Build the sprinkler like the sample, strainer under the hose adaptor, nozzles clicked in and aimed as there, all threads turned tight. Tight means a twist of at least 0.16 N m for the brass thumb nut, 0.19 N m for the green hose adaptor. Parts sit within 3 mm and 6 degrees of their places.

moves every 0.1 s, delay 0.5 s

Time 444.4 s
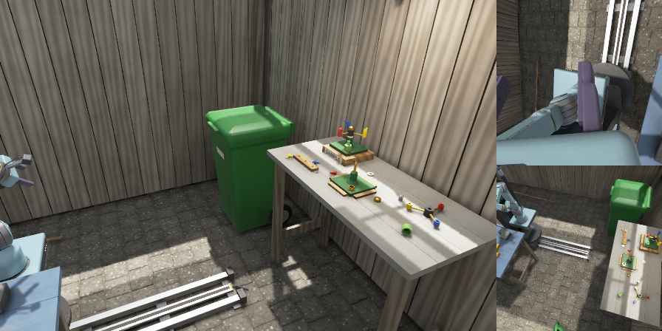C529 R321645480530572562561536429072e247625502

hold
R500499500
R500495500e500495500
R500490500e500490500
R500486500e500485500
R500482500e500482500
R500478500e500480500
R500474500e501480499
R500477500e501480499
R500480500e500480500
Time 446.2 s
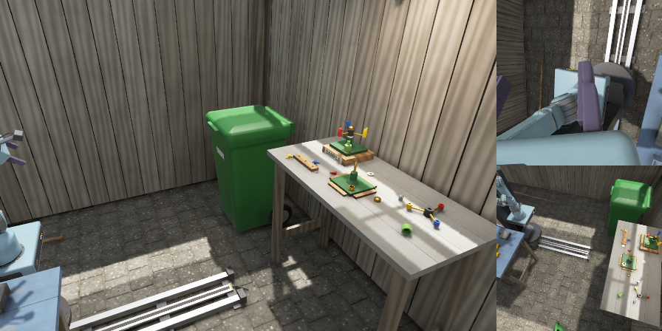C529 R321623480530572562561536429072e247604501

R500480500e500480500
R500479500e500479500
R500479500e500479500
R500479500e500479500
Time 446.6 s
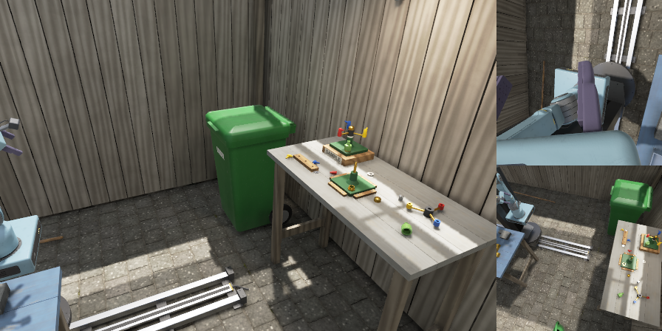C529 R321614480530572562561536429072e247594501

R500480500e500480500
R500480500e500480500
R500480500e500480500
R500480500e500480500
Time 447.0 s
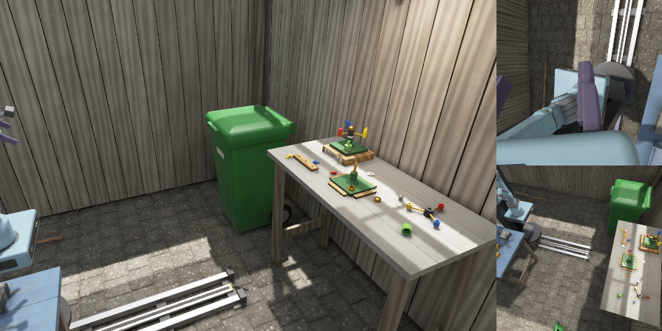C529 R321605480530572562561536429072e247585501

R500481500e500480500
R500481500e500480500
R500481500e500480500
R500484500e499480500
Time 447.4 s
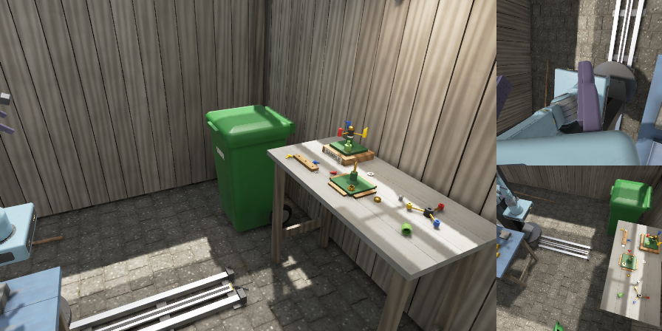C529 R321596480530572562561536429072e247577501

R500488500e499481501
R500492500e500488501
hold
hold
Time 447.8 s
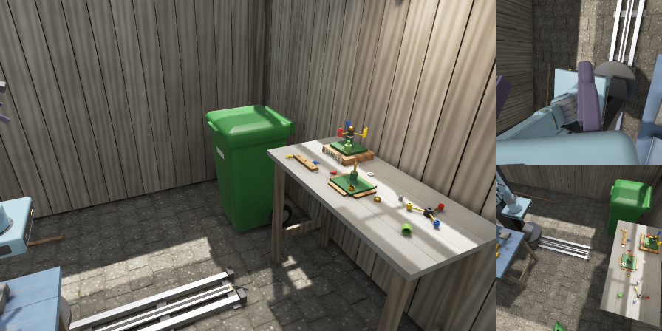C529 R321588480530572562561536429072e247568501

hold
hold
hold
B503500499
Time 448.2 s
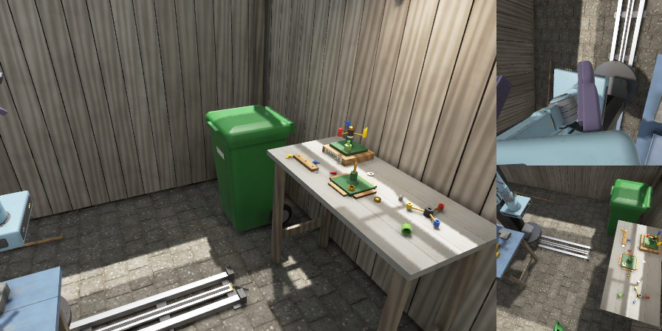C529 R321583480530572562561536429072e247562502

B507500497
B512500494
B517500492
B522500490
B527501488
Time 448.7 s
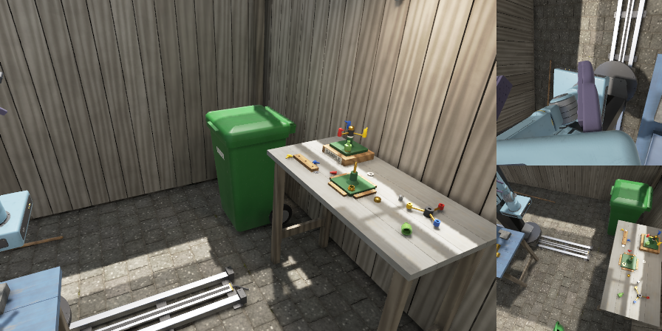C529 R322583480530572562561536429072e248563502

B531501485
B536501483
B540502482
B544502480
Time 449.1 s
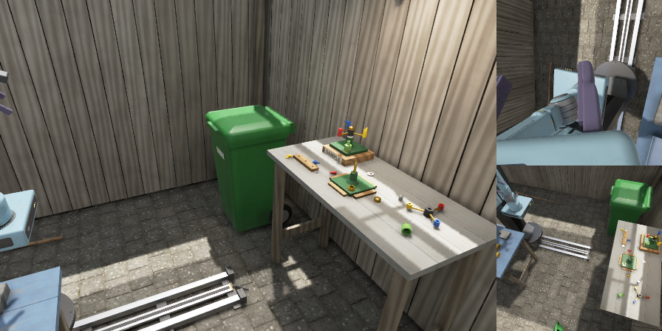C529 R328583481531572562559536428072e254563504

B548503478
B552505477
B556506475
B559507473
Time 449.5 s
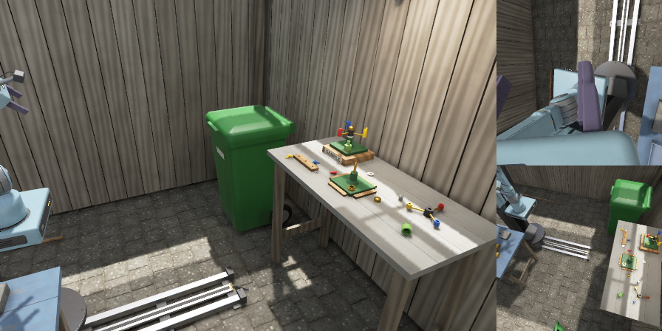C529 R340583483534572560555536425072e268563509

B562509472
B563511472
B567513470
B568514469
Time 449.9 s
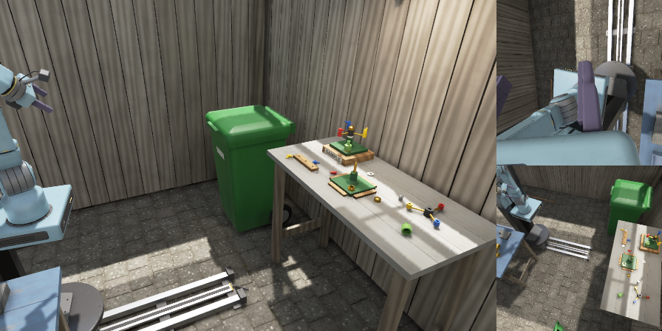C529 R359583486539572558550536421072e288563517

B569516469
B571519468
B571520467
B571522467
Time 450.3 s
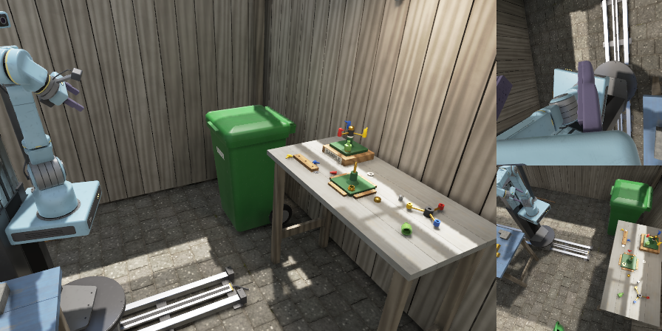C529 R381583490543572554543536417072e314563527

B572525467
B570526467
B569527467
B566528468
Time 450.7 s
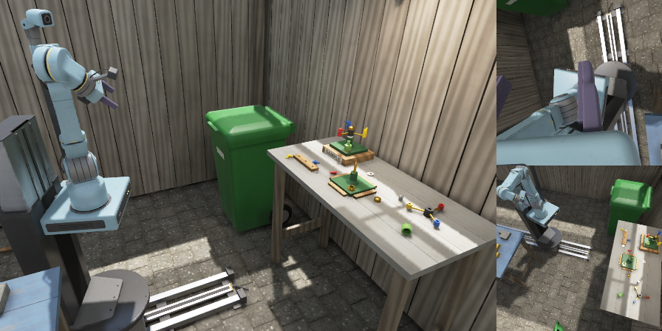C529 R405583494548572549535536413072e342563538

B565530469
B564531469
B562531469
R501500500 B557531471
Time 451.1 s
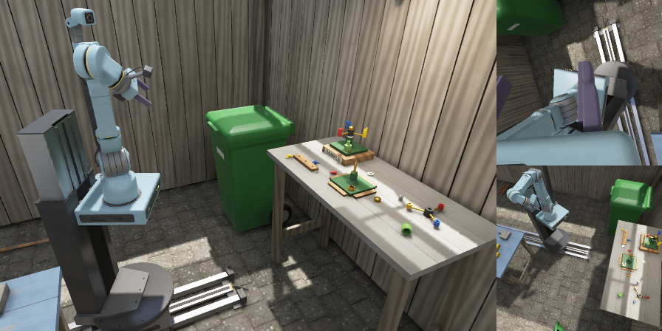C529 R430583500553572544526536410072e371563550

B555532472
B552532473
B548531474
B544529476
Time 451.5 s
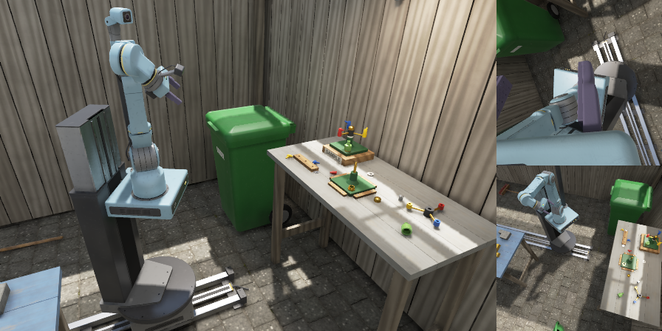C529 R453583505557572539517536408072e398563561

B540527478
B537526479
B533525481
B529523483
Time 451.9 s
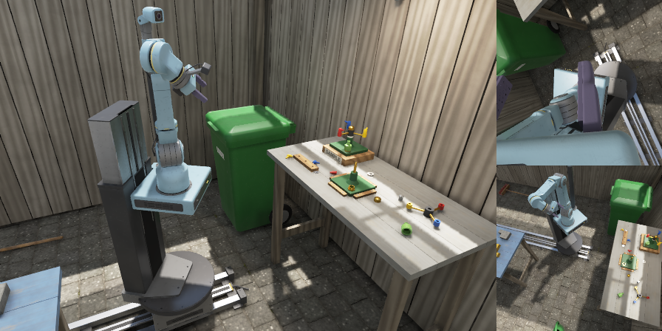C529 R471583511560572534510536407072e422563570

B526520485
B522517487
B517514489
B513512491
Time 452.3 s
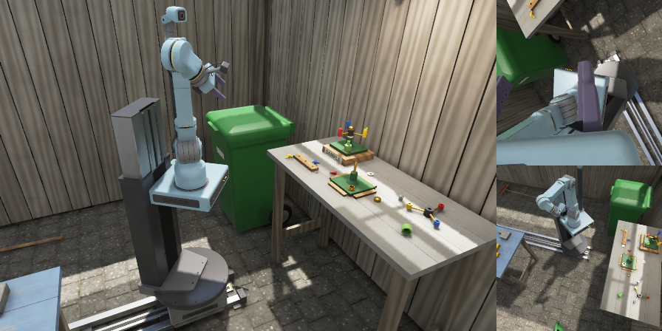C529 R484583515562572530504536407072e439563577

B509508494
B505503496
hold
hold
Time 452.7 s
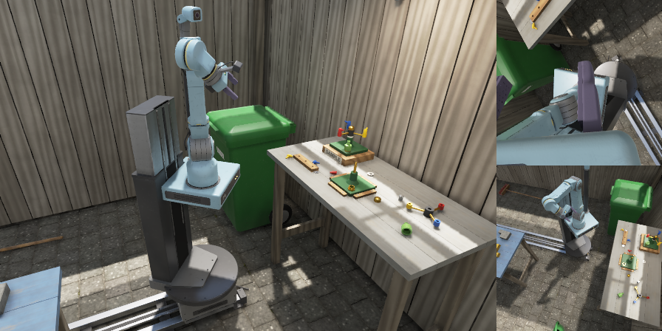C529 R493583517563572528500536407072e450563582

hold
hold
hold
hold
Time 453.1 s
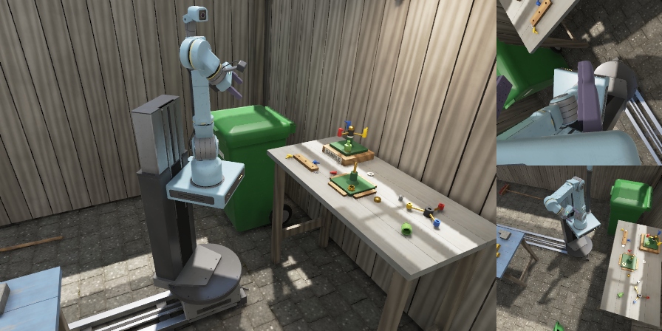C529 R494583518564572527499536407072e453563583

hold
R501500499
R503501498499499500500
R506502496498498499500
R509503495497497498500
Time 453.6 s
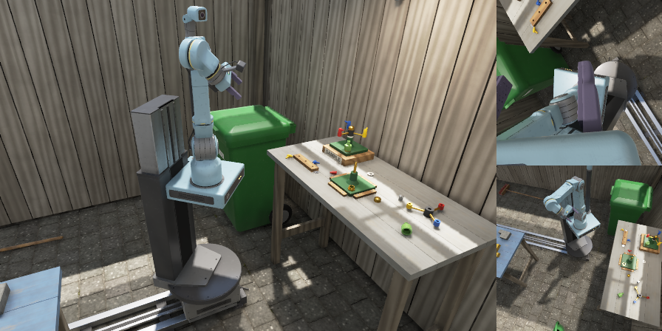C529 R494583518564572527499536407072e453563583

R512503494496496498500
R515504492495495498500
R518505490494494497500
R521505489494494497500
R524506489493494496500
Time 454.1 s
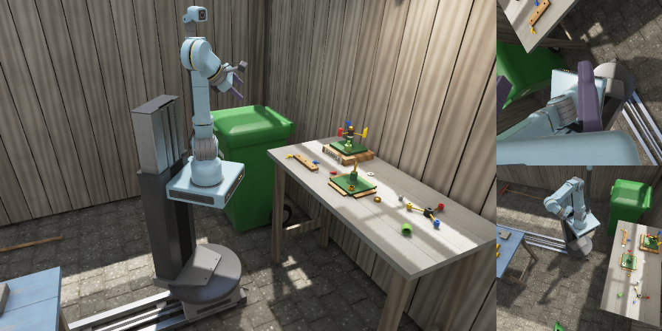C529 R497584516564572527502534406072e453563581

R528507488492493495500
R531507487492493494500
R535507487491493493500
R538506488491493493500
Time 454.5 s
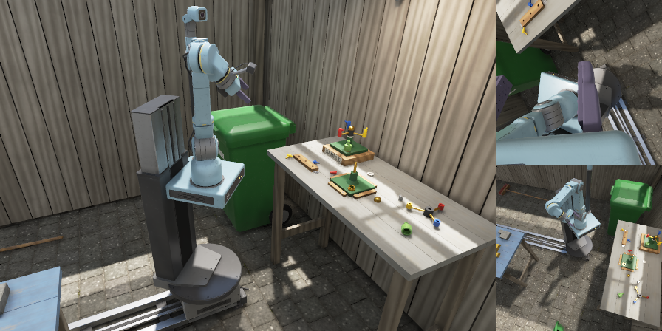C529 R504586512564572526511526404072e455563577

R542506489491493492500
R547507488491493490500
R549506490491494489500
R552506491491495489500e513507481
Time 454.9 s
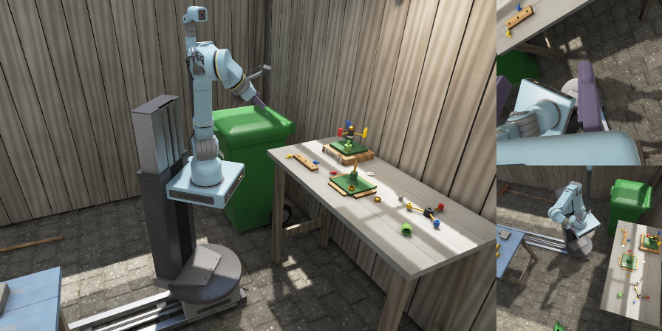C529 R518589507568569525523512403072e458565570

R555505493491496488500e513508480
R556504494492497487500
R557504497493498487500
R560504499494499486500
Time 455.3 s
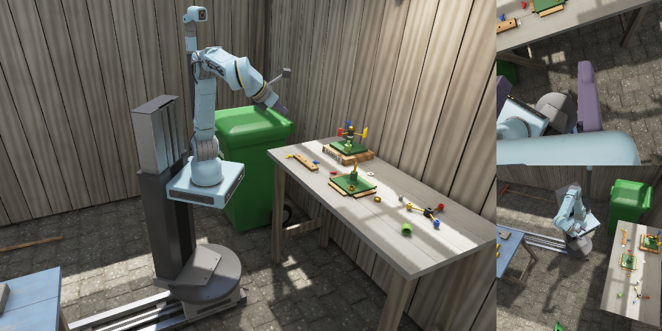C529 R537591502574563523533496406072e464567562

R560503500495500486500
R559503502496501487500e521513483
R559504504497503487500e521514484
R555504504498504487500e522515487
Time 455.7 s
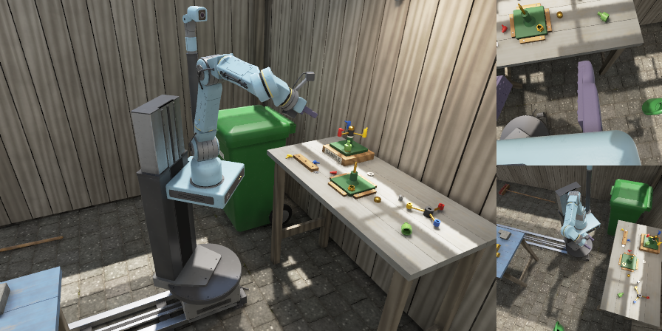C529 R562593499583551521536478409072e471571554

R555505506499505488500e525516488
R554508507501507490500e526517489
R550510508503508491500
R547512509504508492500
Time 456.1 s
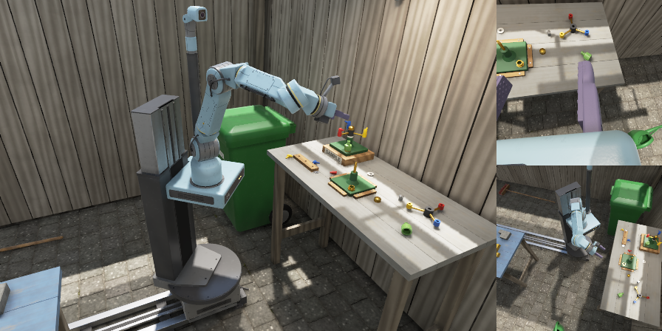C529 R587595500592535517529466411072e481577547

R545515509504509494500
R542519510505509496500
R539521511506509498500e525520495
R537526512507510500500e525521496
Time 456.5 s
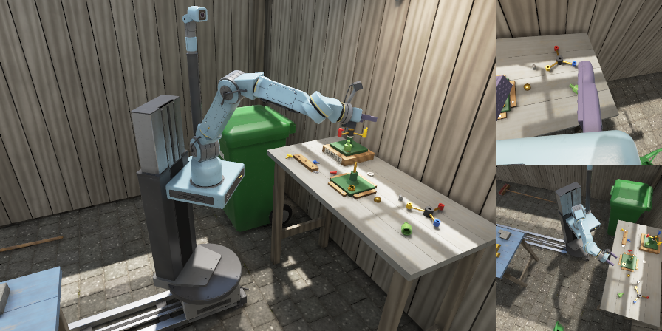C529 R611598503598520509516464408072e492584542

R534528513507510502500e525520499
R530530515507509503500e524520501
R527533516508508504500e524520502
R524536518508508506500e522520503
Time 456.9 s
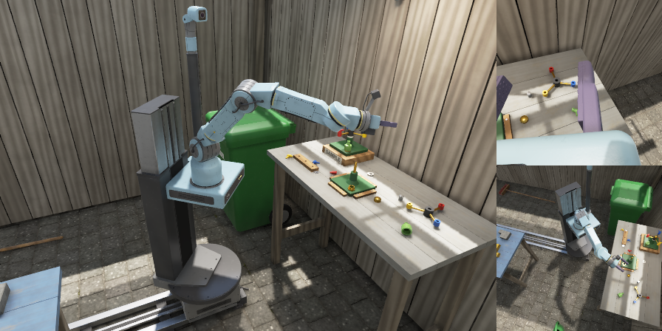C529 R629606507599514497501471404072e504592540

R521536519507507507500e521519505
R518537520507506508500e520519506
R515537521507506509500e519518506
R512537523507505510500
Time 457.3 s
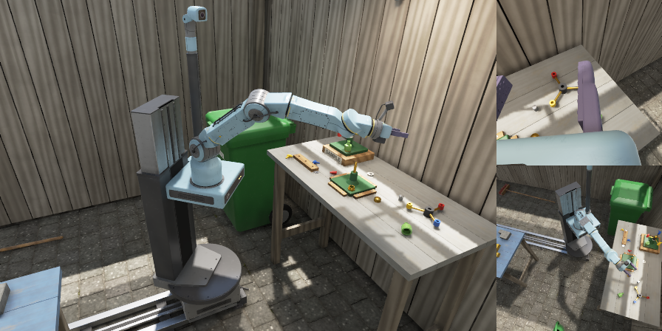C529 R643619513597519486489482402072e515601541

R509535522506504509500
R507534522505503509500
R506532522505503509500
R504529520505502509500
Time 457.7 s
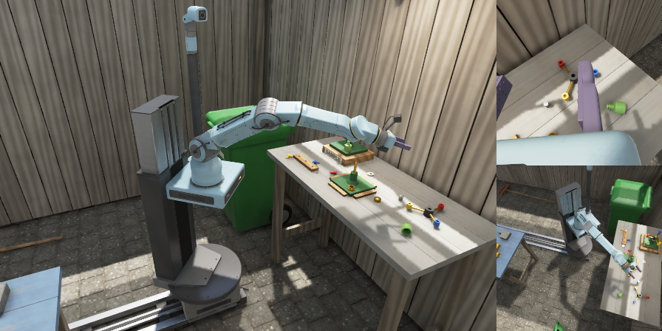C529 R651635522592532479481491402072e524610543

R502526519504501509500
R501524517504501508500
R501522517504501507500
R500518514503501506500
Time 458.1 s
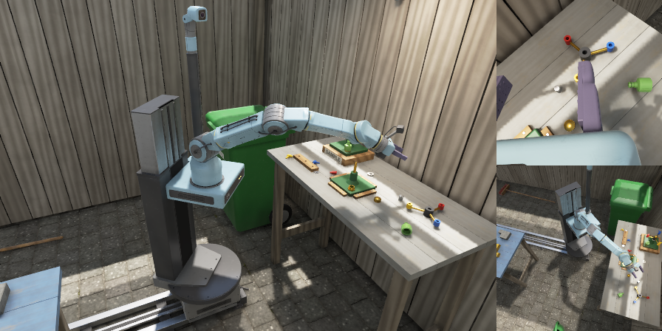C529 R655650531586546477477496403072e530616546

R499514511502500505500e504508501
R499511509501500504500e503507500
R500508506501500502500
R500504504501500501500
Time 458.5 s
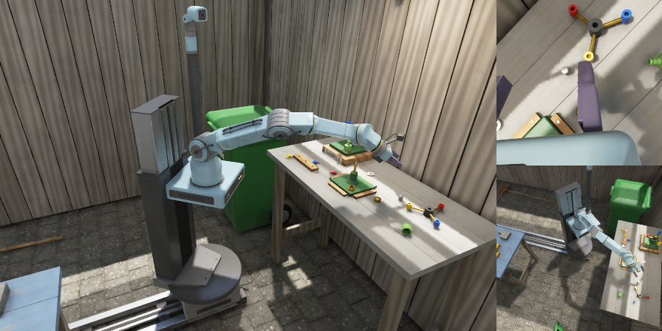C529 R655661539579558479475499403072e534621549

hold
R500500501
hold
hold
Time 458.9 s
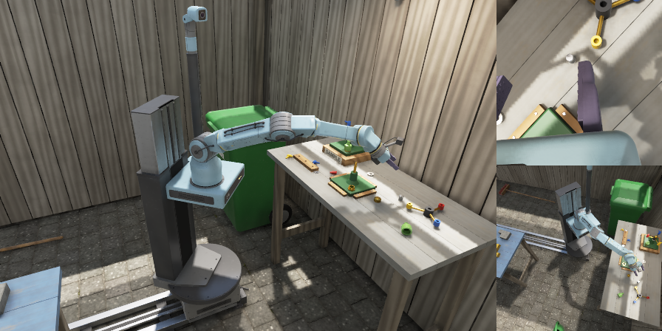C529 R655666543576562480475500403072e536624550

R499519500500500500470
R499538500
R500548500
R500544500
R499527500
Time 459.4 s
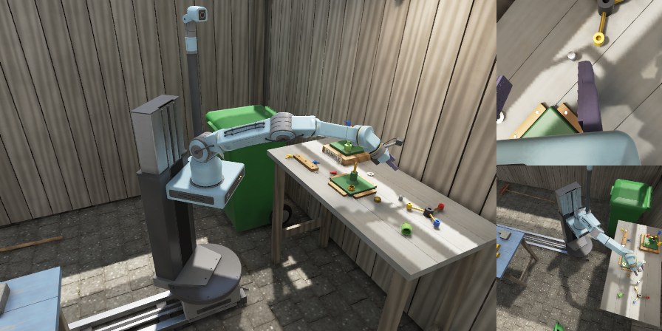C529 R655666543575563481475500403072e536624550

R499509500
hold
hold
hold
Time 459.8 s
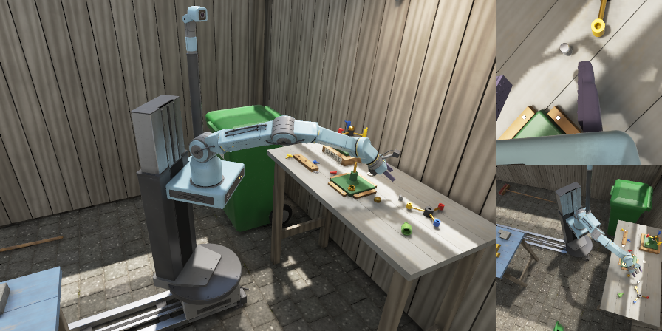C529 R655684544575563481475500403069e539629550

hold
R513499505498497494500
R524500510497495489495
R524509510498495490500
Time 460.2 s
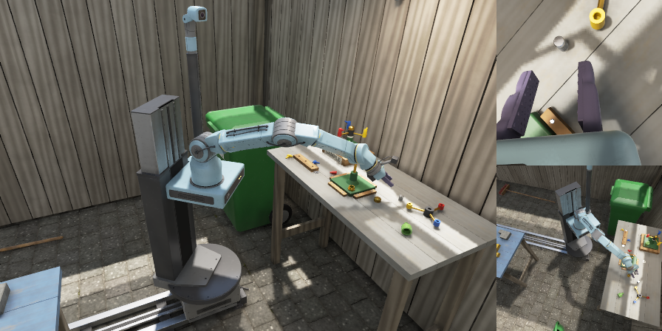C529 R655686544575563481475500403042e539630550

R519516503499497494490
R516521499
R515523499500500499495
R513522498
R512521497
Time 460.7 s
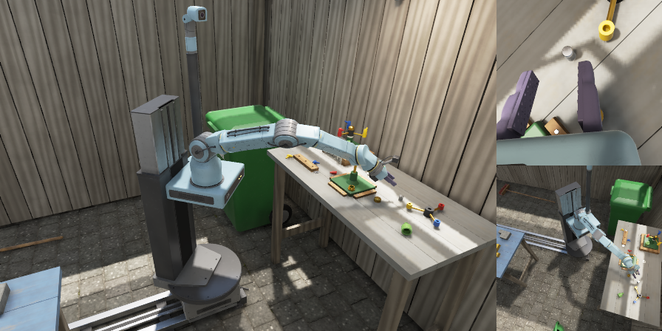C529 R662687547583553483480500402037e543635554

R510518498
R507514499
R504507499
hold
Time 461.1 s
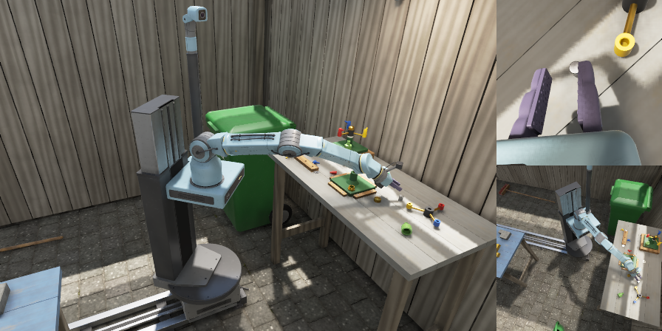C529 R668696546584552484481500402026e547650557

hold
hold
hold
R500499501500499500495
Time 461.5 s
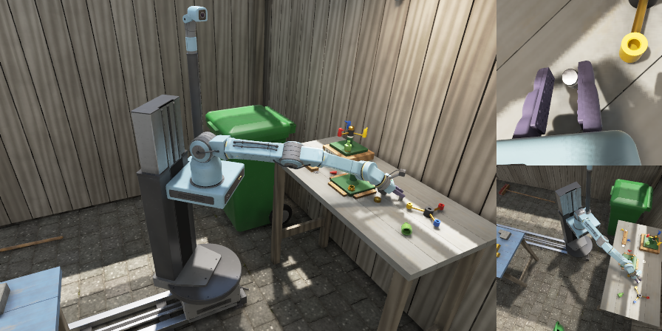C529 R672703545584552484481500402026e549661560

R499499502500499500474
R499499502
hold
hold
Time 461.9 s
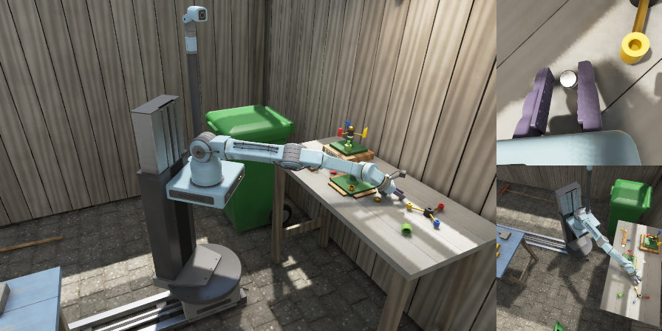C529 R672703545584551484481500402026e549661560

hold
hold
R497487501
R493474502
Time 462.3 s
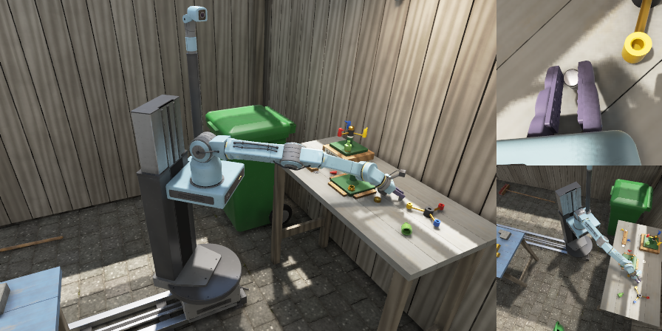C529 R672702546584551484482500402016e549660560

R485466503
R478468505
R473468507
R469469509e479442498
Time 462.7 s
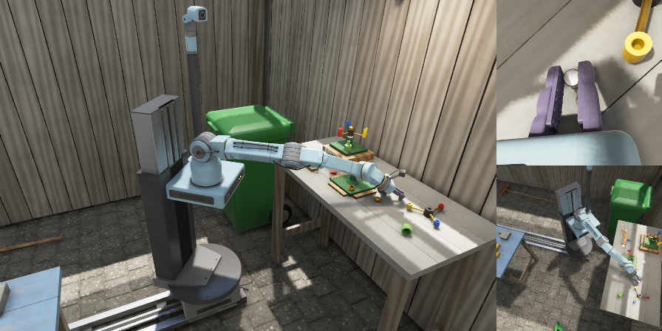C529 R672701546584551485482500402015e549658559

R465471511e476449492
R462473512e472454488
R459474516e470458487
R457479518e469463487
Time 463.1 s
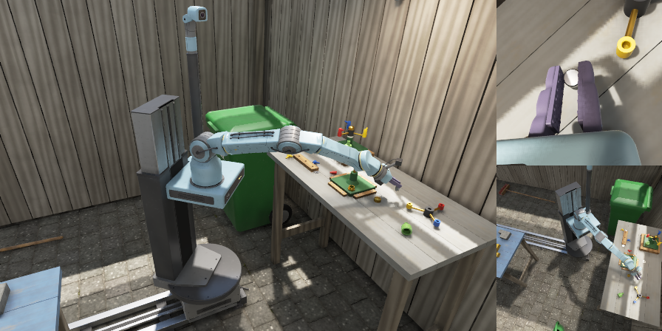C529 R663686549585551485482500402015e543634556

R455484519e470468488
R454490520e472473490
R455499521e477480491
R460513521e486491490
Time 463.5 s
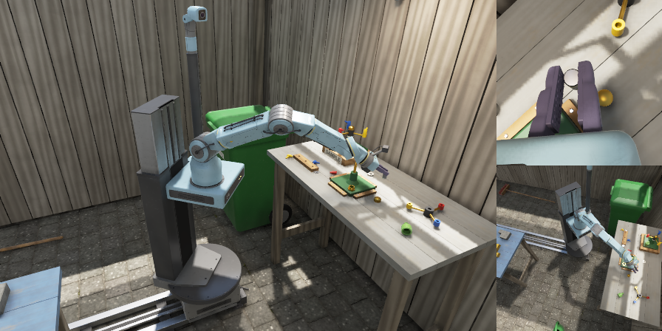C529 R647674554584551485482500402015e531613552

R469526519e498505489
R486538513e512522488
R498539508e517529489
R502523504
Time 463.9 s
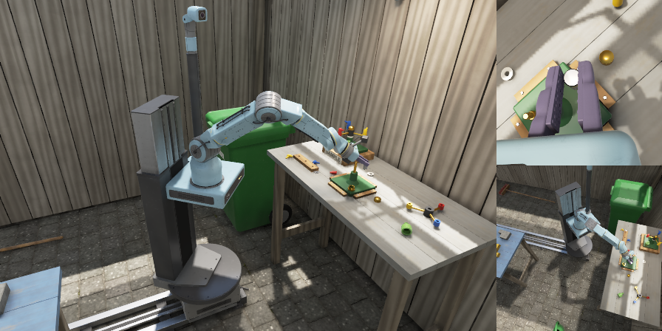C529 R627671562584552485482500402015e519601547

hold
R500499501
hold
R501502498499500500500
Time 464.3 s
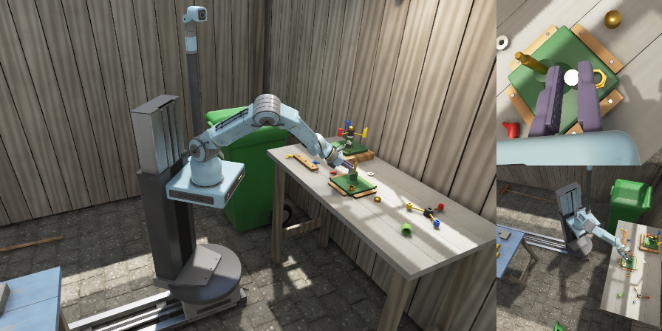C529 R619685568584552485482500402015e522608542

R503505493
R505509488
R505511486500500499500
R504511488
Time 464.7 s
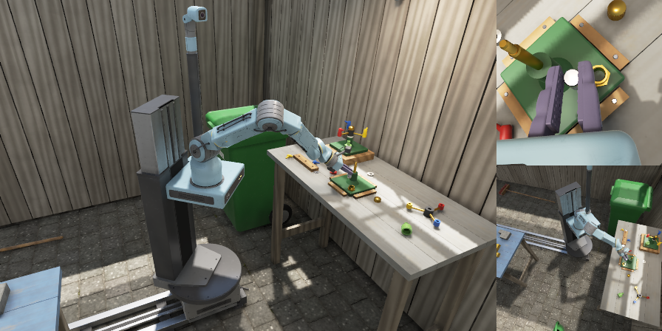C529 R619686568584552485482500402015e523609542

R502508493
R501506497
R500505499
R500504500
